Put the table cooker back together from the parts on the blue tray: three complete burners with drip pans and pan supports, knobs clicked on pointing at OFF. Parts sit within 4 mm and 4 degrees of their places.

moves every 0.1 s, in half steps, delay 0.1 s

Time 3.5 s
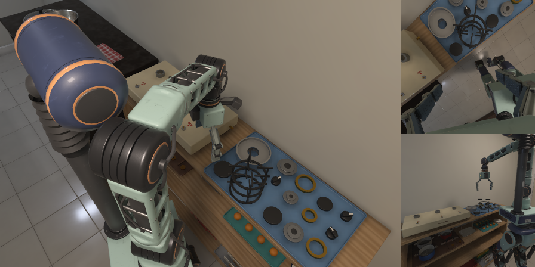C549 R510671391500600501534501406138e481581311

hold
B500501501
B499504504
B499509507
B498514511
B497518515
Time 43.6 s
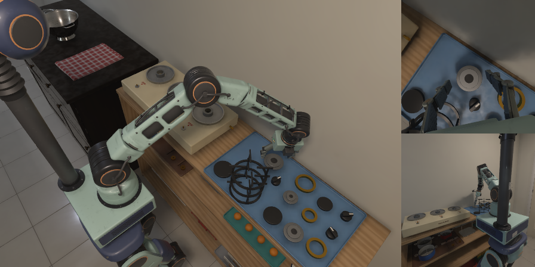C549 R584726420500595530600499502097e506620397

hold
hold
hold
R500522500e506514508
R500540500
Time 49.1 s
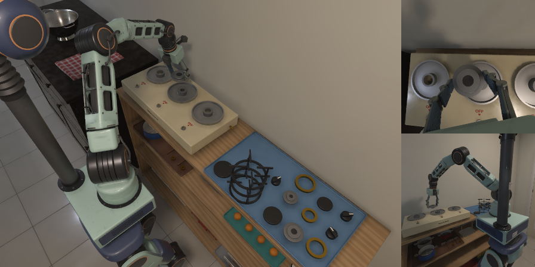C549 R473704527515596525584501446082e425613435

R425510573503510501500
R428512569502508499500
R435512561500506500500
R452510545501506502500
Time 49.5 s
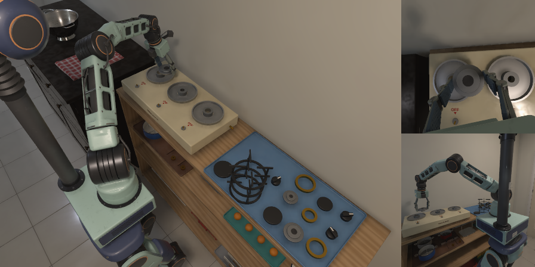C549 R457707542516596524580501440082e421626444

R469508529503504501500
R483504516
R489502509
hold
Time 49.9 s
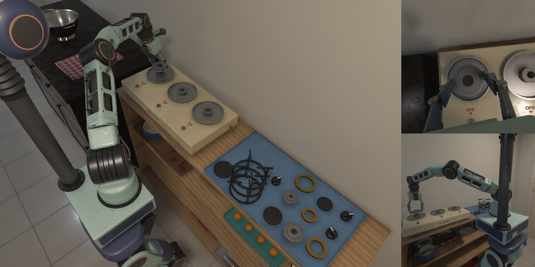C549 R450709548517596524578502438082e420630446

hold
hold
hold
hold
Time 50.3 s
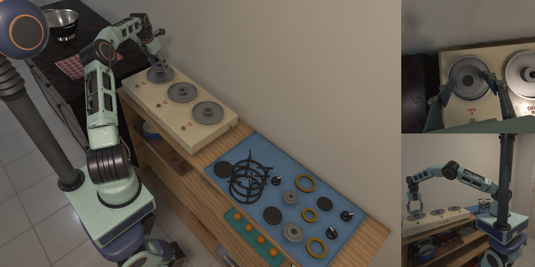C549 R450709548516596524578502438082e420630446

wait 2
R500510500498502501500
R498520501
R499524503
R500524500
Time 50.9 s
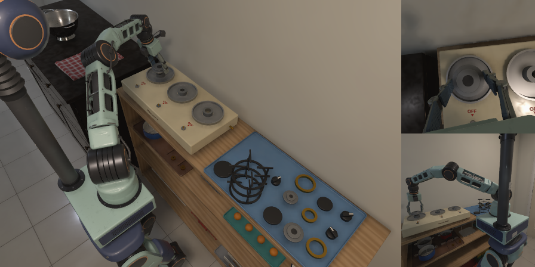C549 R450712549516596523578502437082e420633447

R502524499
R500524500
R500514500
hold
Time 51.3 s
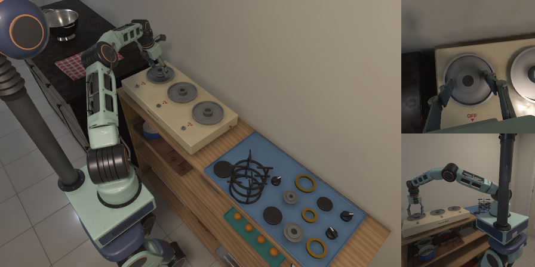C549 R450716549517596523578502437082e420634448

hold
R500502500500500500513
hold
hold
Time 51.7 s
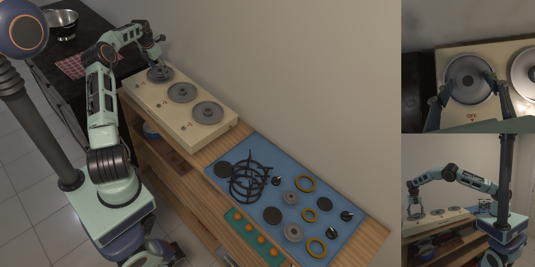C549 R450717549516596523578502437093e420634448

hold
R500488500
R500468500
R505452496
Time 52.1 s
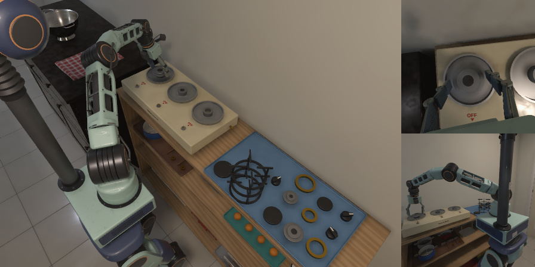C549 R450714549516596523578502437095e420633447

R510448489e500476489
R524452474498500501500e499468483
R538456457496502502500
R555464436
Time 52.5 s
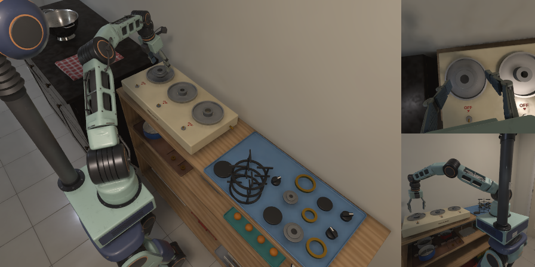C549 R455703543516596522577502437095e420625443

R565474425496502502500
R568482422497502503500
R572490420496502502500
R571494418496502502500
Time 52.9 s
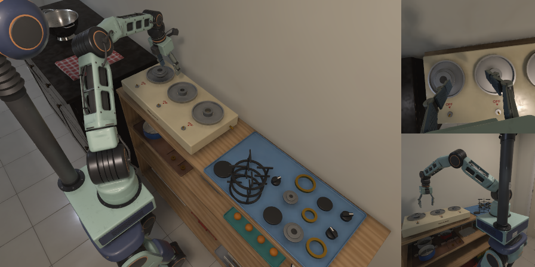C549 R470699526515597521577502436095e424611434

R571496418495504502500e521462469
R573498417495504502500e523468472
R572502420495502502500e526472471
R570502421496502502500
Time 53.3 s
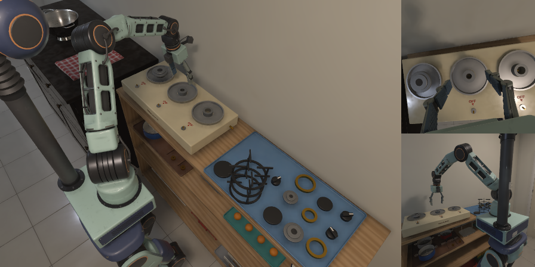C549 R486698509513597518575502434095e430603426

R571502418496504502500
R570504421495504502500
R571506418495502502500
R571506418495502502500
